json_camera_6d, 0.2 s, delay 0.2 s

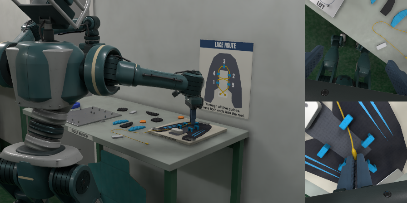R 186 93 1734, 0 97 22, -18 -22 96, 6. L -268 -142 1680, 0 97 24, 94 8 -34, 110. Base. Camera 544, 0 -97 -23
{"right": {"position": [0.186, 0.093, 1.734], "rotation": [-0.983, 0.039, -0.178, -0.182, -0.220, 0.958], "gripper": 0.006}, "left": {"position": [-0.268, -0.142, 1.680], "rotation": [0.345, -0.220, 0.912, 0.939, 0.083, -0.335], "gripper": 0.110}, "base": [0.000, 0.000, 0.000]}

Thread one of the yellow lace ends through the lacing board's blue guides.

{"right": {"position": [0.187, 0.109, 1.738], "rotation": [-0.826, 0.129, -0.549, -0.564, -0.183, 0.805], "gripper": 0.000}, "left": {"position": [-0.268, -0.142, 1.680], "rotation": [0.345, -0.220, 0.912, 0.939, 0.082, -0.335], "gripper": 0.110}, "base": [0.000, 0.000, 0.000]}
